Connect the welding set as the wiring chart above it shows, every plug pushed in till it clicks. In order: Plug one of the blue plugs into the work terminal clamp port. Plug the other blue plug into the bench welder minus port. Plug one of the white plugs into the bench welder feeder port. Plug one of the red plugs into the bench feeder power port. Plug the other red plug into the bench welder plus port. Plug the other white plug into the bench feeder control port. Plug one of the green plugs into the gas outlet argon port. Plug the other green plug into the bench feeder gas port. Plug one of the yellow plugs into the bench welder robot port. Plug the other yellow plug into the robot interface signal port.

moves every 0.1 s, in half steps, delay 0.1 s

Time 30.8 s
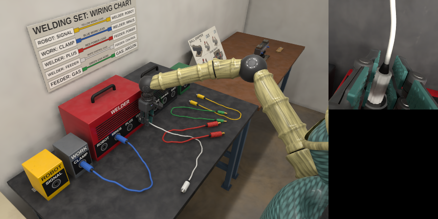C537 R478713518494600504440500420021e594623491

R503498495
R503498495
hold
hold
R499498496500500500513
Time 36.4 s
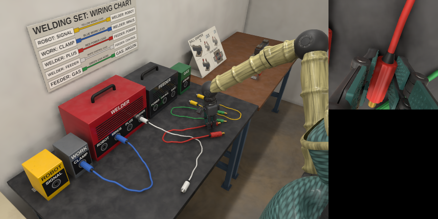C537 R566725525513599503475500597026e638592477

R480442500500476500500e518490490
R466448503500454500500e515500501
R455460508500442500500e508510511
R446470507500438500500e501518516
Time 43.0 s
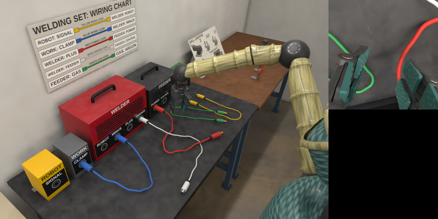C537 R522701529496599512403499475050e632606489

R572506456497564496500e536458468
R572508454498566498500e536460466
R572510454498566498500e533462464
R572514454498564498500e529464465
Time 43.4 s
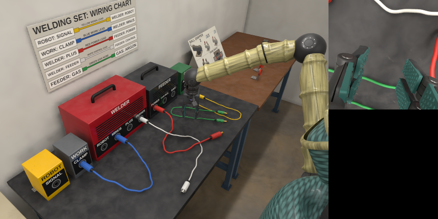C537 R538703519501599511403499523050e641597482

R571518456498564498500e525464464
R571522456498564498500e521464463
R571524456498564498500e519466463
R567526457500562498500e515468464
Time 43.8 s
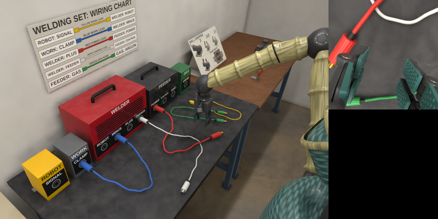C537 R554707510506600508425499566050e647589474

R556524464500552498500e510476471
R545522472498538498500
R535516480498520498500
R523512485
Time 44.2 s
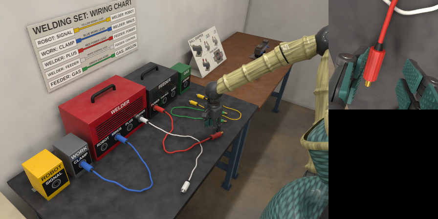C537 R565712503508600505452500588050e650584467

R511506492
R503502495500500500500
hold
hold
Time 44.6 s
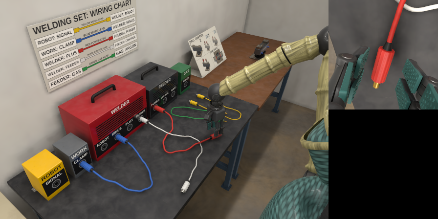C537 R567714501508600504452500588050e651583466

R500520500500496500490e490508512
R498542500500494500500e480514521
R498552500e474516522
R500546500e475514518
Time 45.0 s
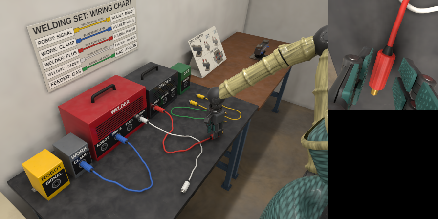C537 R567720501508600504450500587040e649584468

R502526498e486508509
R500510498e495504503
R500500500e500502500
hold
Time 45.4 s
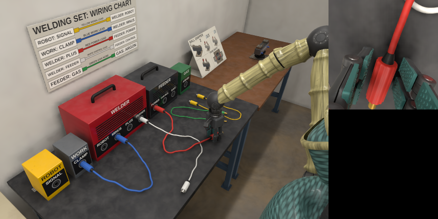C537 R567725501508600505450500587040e646586471

R500498500500500500460
hold
hold
hold
hold
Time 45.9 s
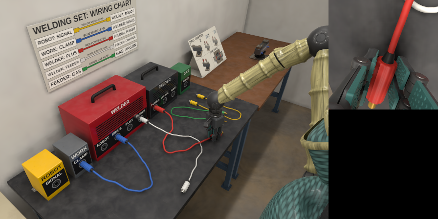C537 R567725501508600504450500587026e646586471

hold
R498476498
R491452498502496500500e519488486
R468434494502476500500e518492490
R441432490500456498500e504500499
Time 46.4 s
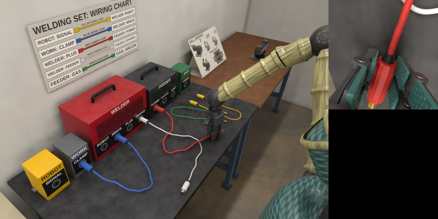C537 R567722502508600505450500587025e648585469

R417446487500444498500e482510512
R403466484500438500500e462516522
R396482483498436500500e447522528
R396492483498438502500e441526529
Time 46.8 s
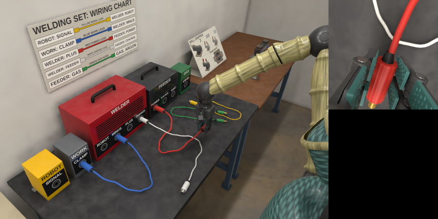C537 R550708499507599508420500560025e644586471

R396498483500438502500e439528529
R396500483500438502500e436530528
R394502482498438502500e434532526
R394502483498436502500e434534524
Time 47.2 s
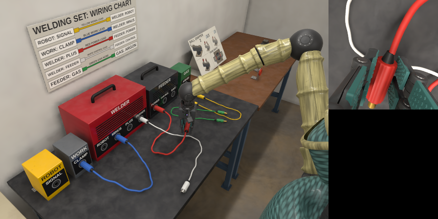C537 R528707495503599510401501517025e630592477

R394502483500436502500e433536522
R394502483501438504500e433540520
R393504488501438504500e430542519
R394506492498436502500e428548519
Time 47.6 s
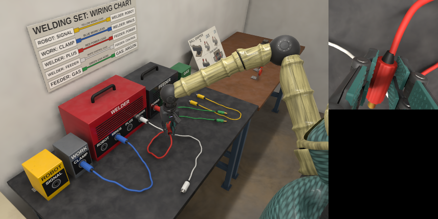C537 R505707492498599510405501470025e614599481

R393512498498436502500e428554517
R399518505501440504500e430556515
R415522514501454504500e440552515
R436522518500468502500e453544510
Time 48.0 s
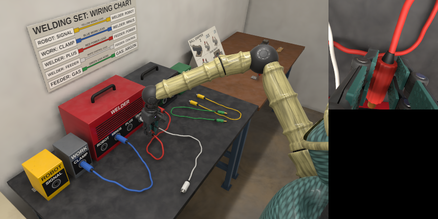C537 R482709491494600508429501429025e598611485

R459518519500484502500
R474514514
R487506507500500502500
hold
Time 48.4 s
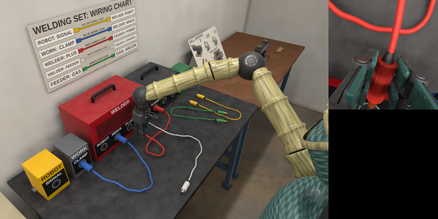C537 R471713495492599506441501419025e590618486

hold
hold
hold
hold
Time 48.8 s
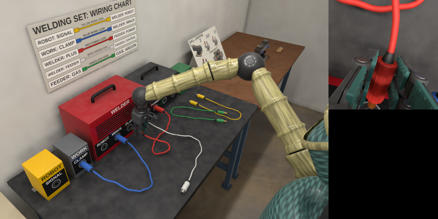C537 R471714495492599507441500419025e589618486

hold
hold
hold
hold
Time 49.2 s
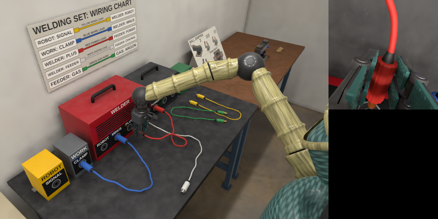C537 R471714495492599507441500419025e589618486

R495498505
R488498509500502502500
R484498512
R486498509
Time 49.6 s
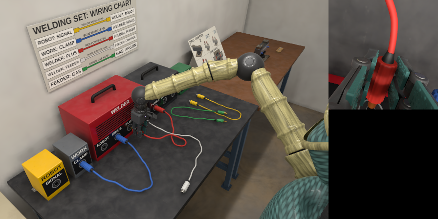C537 R470713496491599507441500420025e589618486

R491498506
R496500503
hold
hold
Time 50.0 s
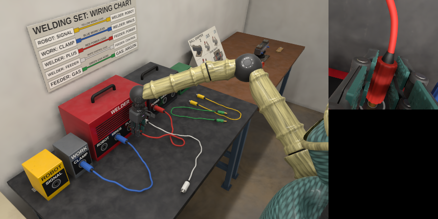C537 R467713498491599507441500419025e587619486

R489500508
R479500517
R475500519e480518502
R479500517500502500500
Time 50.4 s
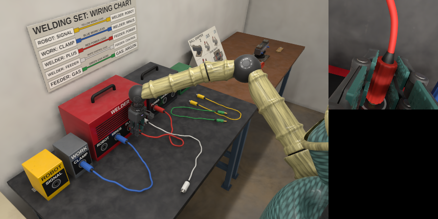C537 R466713499491599506441500419025e585621485

R483500516
R488500511
R497500505
R504500501
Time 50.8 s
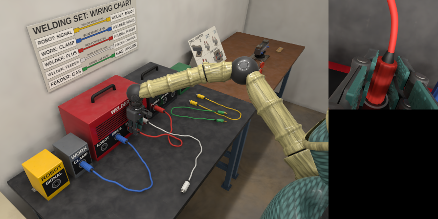C537 R464713500492600506441500419025e583623486

R506500499
hold
hold
R502500500500500500513
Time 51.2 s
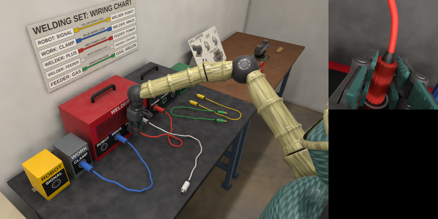C537 R464713500491599507441500419025e584621486

R500500500
hold
hold
hold
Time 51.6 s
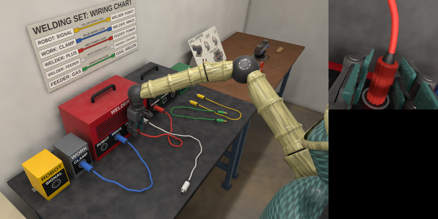C537 R465713500490599507441500419038e585621486

hold
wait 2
R505478495500500500508
R514458487500498500500
R533448464500484500500e543470501
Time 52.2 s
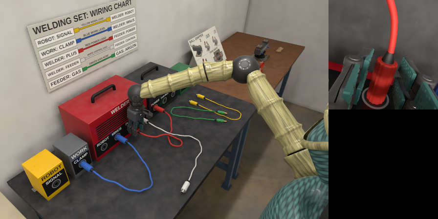C537 R465712500491599507441500419041e585621486

R549452443500468500500e561470510
R559464432500456500500e566476513
R564476425500448498500e564484515
R565488421497444496500e561494518
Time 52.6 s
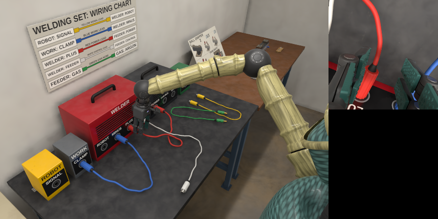C537 R474702489489599505459500409046e597614487

R565494421497444496500e557498517
R565500421500444498500e552502516
R565504421500444498500e548506516
R565504421499444496500e542508516
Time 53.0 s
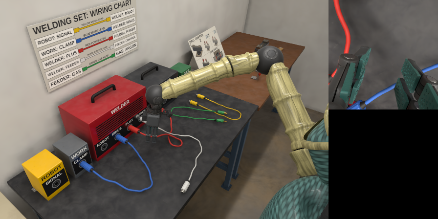C537 R488701472489599501499501400046e609613490

R565506421499444496500e538508515
R567510420500444498500e535510513
R565514421498444498500e532512514
R565520423499444496500e521514512
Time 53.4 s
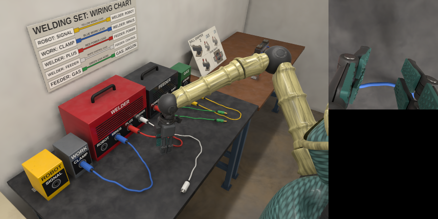C537 R503702455491600498540501408046e618614493

R564526425499444496500e517516513
R564530425500446498500e513518512
R562532428500448498500e506516511
R552530438500456498500e500514508
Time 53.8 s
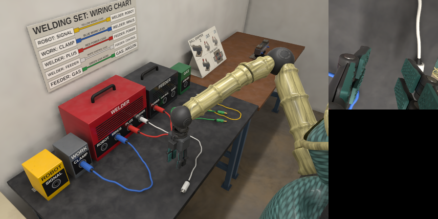C537 R516708439494600495574501432046e622617495

R539526451500468498500e495510505
R526518466500482498500
R516512480
R510506490
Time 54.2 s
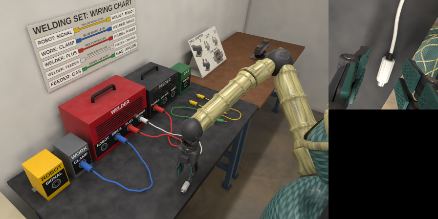C537 R525713428496600495588501453046e622618496

R504502497498500500500
hold
hold
R500524498496500501490
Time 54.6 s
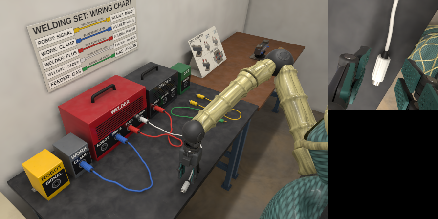C537 R527714427496600494588500453046e622619496

R500546500494498501500
R500556502e487532515
R502550500
R502530498
